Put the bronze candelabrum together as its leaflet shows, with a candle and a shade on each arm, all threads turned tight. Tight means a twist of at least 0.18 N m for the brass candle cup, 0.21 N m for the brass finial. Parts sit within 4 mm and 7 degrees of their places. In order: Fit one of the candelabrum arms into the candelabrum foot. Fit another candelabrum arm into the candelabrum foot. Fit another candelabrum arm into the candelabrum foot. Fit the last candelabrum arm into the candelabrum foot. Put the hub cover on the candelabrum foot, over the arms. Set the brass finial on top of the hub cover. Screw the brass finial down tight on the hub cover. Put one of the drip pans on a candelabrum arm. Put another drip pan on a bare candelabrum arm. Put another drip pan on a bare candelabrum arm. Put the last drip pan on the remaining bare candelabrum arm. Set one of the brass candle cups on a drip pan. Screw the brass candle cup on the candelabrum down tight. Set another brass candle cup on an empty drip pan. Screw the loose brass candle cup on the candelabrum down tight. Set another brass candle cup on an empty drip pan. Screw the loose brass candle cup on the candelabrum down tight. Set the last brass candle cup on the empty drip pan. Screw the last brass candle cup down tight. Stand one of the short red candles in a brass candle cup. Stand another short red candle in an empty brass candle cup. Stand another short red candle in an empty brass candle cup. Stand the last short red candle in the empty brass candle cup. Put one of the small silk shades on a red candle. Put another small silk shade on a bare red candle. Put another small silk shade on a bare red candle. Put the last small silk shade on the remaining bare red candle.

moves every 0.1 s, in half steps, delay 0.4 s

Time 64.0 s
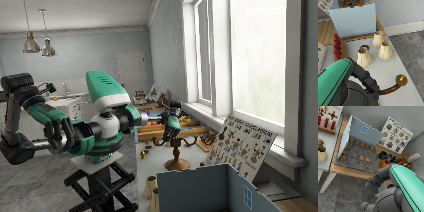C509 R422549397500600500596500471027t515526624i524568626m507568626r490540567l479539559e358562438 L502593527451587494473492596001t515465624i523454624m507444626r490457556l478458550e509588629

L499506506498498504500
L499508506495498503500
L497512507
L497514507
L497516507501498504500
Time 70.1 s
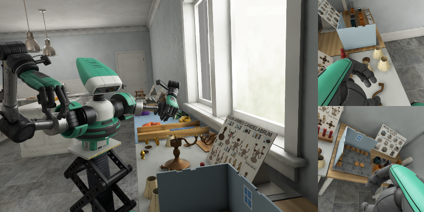C509 R421523398501600500596499471027t515526624i524568626m507568626r490540567l479539559e361538440 L501561528450586493473493596026t515474624i524433625m506433625r490460566l479461560e503566623

R502462499e509462503 L502462499e488466493
R502466499e508462504 L502466499e488466493
R502474499499500503500e502470503 L500474500e488470496
R502488499e508484502 L500488500501500502500e492486496
R502496499e509498499 Le496500493
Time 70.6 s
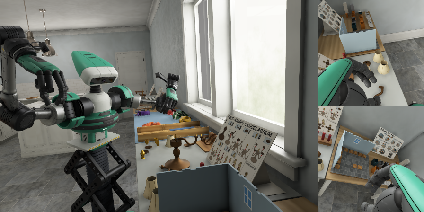C509 R422513397501600500596499471027t515526624i524568626m507568626r490540567l479539559e363528441 L501550528450586492473493596026t515474624i524433625m506433625r490460566l479461560e501556621

L502504499
hold
hold
hold
Lt500501500i500498501
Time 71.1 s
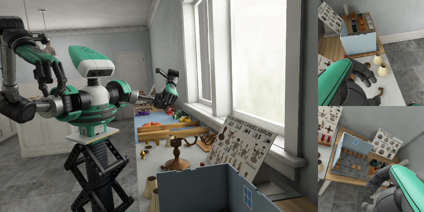C509 R422509397499600500596500471027t515526624i524568626m507568626r490540567l479539559e364524441 L501547528449586493473492596026t515474624i524433625m506433625r490460566l479461560e499553620

Lt500509502i499488503m499507496
Lt500523502i497478502m499519478
Lt500532499i494470498m500520463
Lt500528497i493475496m500511461
Lm501504474
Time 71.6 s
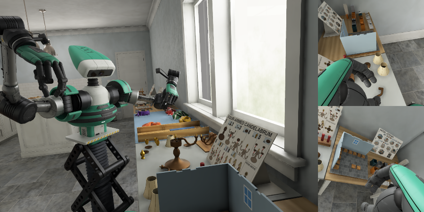C509 R422509397500600500596500471027t515526624i524568626m507568626r490540567l479539559e364524441 L501546528449586493473492596027t515474624i524431626m506433625r490460566l479461560e499553620

Li497494498m501501489
Lm501501495
L500498500m500501498
hold
hold
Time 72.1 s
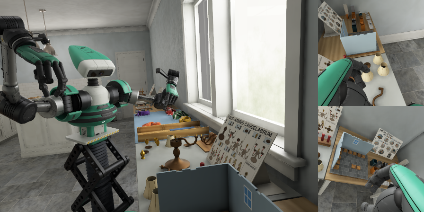C509 R422509397500600500596500471027t515526624i524568626m507568626r490540567l479539559e364524441 L501546528449586493473492596070t515511623i516395624m506455577r490460566l479461560e499553620

hold
Le504478517
Le505458530
Le504452536
Le503452529
Le501452528
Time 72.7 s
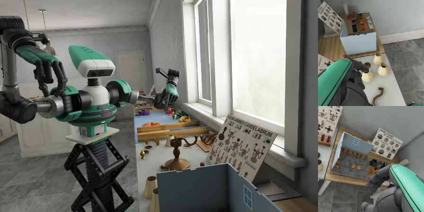C509 R422509397500600500596500471027t515526624i524568626m507568626r490540567l479539559e364524441 L501546527449586493474492596071t515512623i515394624m506457575r490460566l479461560e499551621

Le499456524
R500500500
hold
hold
hold
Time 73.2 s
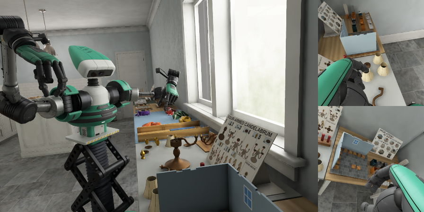C509 R422509397500600500596500471027t515526624i524568626m507568626r490540567l479539559e364524441 L501546528450586493473492596071t515512623i515394624m506457575r490460566l479461560e500539629

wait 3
L498516497499500496500t500494502i500508503
L497534492502498492500t500490502i500512503m500500498r500500498l500500499
L498548489503498491500t500493501i500508501m500500499r499500500l501500500e498506504
L498552487502498489500t500496500i500503500r500500501e498504504
L497554485501498487500t500498499i500502499m500500501r500500501
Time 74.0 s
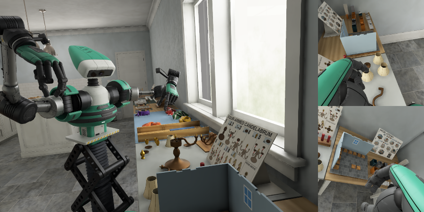C509 R422509397500600500596500471027t515526624i524568626m507568626r490540567l479539559e364524441 L501547527450587493473493596069t515510624i515396624m506457575r490460566l479461560e500538629

L496554486501498487500t500497500i500504500
L496552486502498489500t500496500
L496552486504498488500i500502500
L496554486504498488500t500493500i500506500m500500498r500500498l500500498
L496554486502498489500t500498499i500503496m500499500r500500499l499500500
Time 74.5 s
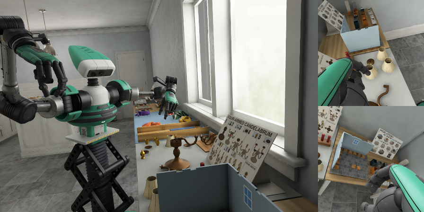C509 R422509397500600500596500471027t515526624i524568626m507568626r490540567l479539559e364524441 L501561524459591494471493595054t515501624i515407626m506457574r490460566l479461560e499541630

L496554486501498487500t500497496i500504493m500500501r500500501
L496554486503498486500t500496492i500502492m500500501r500500501l500500501
L496554486504498488500i500503492
L496554486502498489500t500496493i500504493
L495554484502496489500t500495493i500503497e501510490
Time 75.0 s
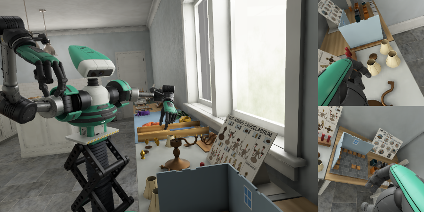C509 R422509397500600500596500471027t515526624i524568626m507568626r490540567l479539559e364524441 L500575520469595496469494595045t515495623i515414622m506456574r490460566l478461559e499545628

L495554484501498487500t500495498i500503500m500500499r500500499l500500499
L497552485503498486500t500499497i500502497m501500500r500499500l501500500
L497554488504498488500t501497494i501503494m500500501r500500501
L496554486502498489500i501503495r500500501
L496554486502498489500t501497496i501503498
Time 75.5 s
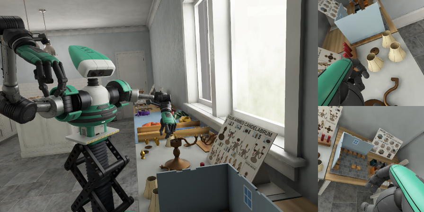C509 R422509397500600500596500471027t515526624i524568626m507568626r490540567l479539559e364524441 L500590516479598498466495594034t515487612i515419613m506456574r490460566l478461560e499548625

L497554485504498488500t500496499i500505500
L497554485504496488500t500495500i500505500m500500499
L497554485504498488500t500495500i500505500
L496554486504498488500i501505500
L497550488502498489500t501498500e497518478
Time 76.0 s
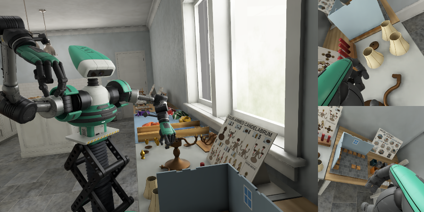C509 R422508397500600500596500471027t515526624i524568626m507568626r490540567l479539559e364524441 L500604513490599501464495593027t516483607i516425608m506456575r490460566l479461560e499554620

L495546489502498489500i501504500e497516481
L497532492501498490500t501497500i500503500
L498522494502498492500t500496500
L499526496t500496500
L498536497t500499499i500502499r500500499
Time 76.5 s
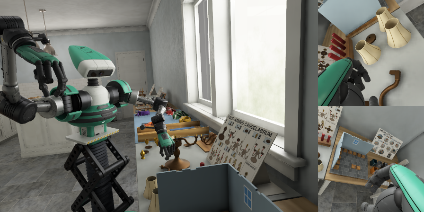C509 R422509397499600500596500471027t515526624i524568626m507568626r490540567l479539559e364524441 L499618509500600504461496592018t517477607i518432608m506456574r490460566l479461560e498559614

L498538497t500498498i501505498m500500498r500500497l500500498
L499530498t500501500i500501500m500500501r500500499l499500500
L500516500t500498500i500501500m501500500l500500499
Lt500499501i499497501m500500501r500500501l500500501
Lr500500501
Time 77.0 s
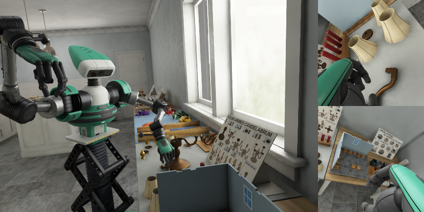C509 R422509397500600500596500471027t515526624i524568626m507568626r490540567l479539559e364524441 L499626508503600506460496592012t517473606i518436607m506457573r490460565l479461559e496563612

hold
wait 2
L502510499502498506500
L502522496502498511500
L501528494503498512500
L501528497502498511500
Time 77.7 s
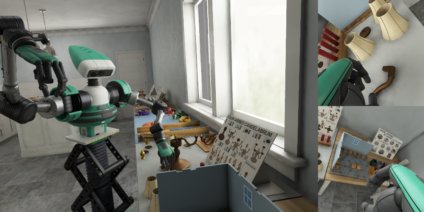C509 R422509397500600500596500471027t515526624i524568626m507568626r490540567l479539559e364524441 L499628508503600505460496592011t517471606i517434608m506457574r490460566l479461560e496564612

L502524499502498506500
L500522500
L500518500
L498514501
L500506500
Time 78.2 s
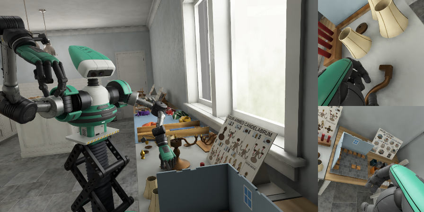C509 R422509397500600500596500471027t515526624i524568626m507568626r490540567l479539559e364524441 L499634507495600507459491591011t517471606i517434608m506457574r490460566l479461560e495566609

Li500500501
hold
Lt500497500i500502501
L499504503t500495500i500504501
hold
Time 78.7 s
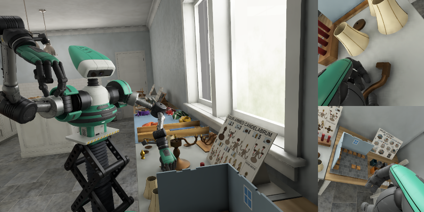C509 R422508397500600500596500471027t515526624i524568626m507568626r490540567l479539559e364524441 L499637507495600507459491591011t517471606i518435607m506457574r490460566l479461560e494567609

Lt500502500i500504501
Li500505501
Li501505500
Li501505500
Lt501500500i500501500
Lt501496499i500502499r500500499l500500499
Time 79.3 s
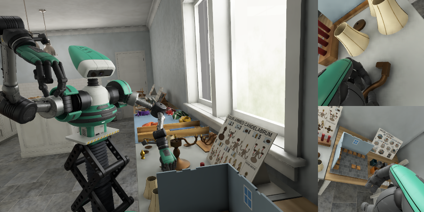C509 R422509397500600500596500471027t515526624i524568626m507568626r490540567l479539559e364524441 L499637506495600507459492591007t517470607i518440608m506457574r490460566l479461560e494567609

Lt501492497i501505497m500500497r500500497l500500497
Lt501489495i502509495l501500497
Lm500500497r500500497
Lt500491496i501509496m500500497r500500497l501499498
Lt500491496m500500497r500500497l501499498
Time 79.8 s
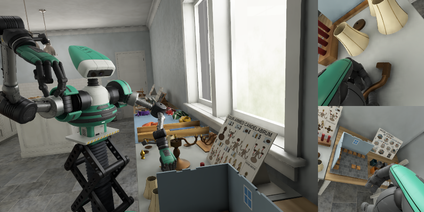C509 R422509397500600500596500471027t515526624i524568626m507568626r490540567l479539559e364524441 L499637507494600507459491591002t518468606i519444606m506457573r490460565l478461558e494567609

Li501510496m500500497r500500497l500500498
Lm500500497r500500497l500500498
hold
L501500502m500500497r500499498l500499498
L501492502e504490499
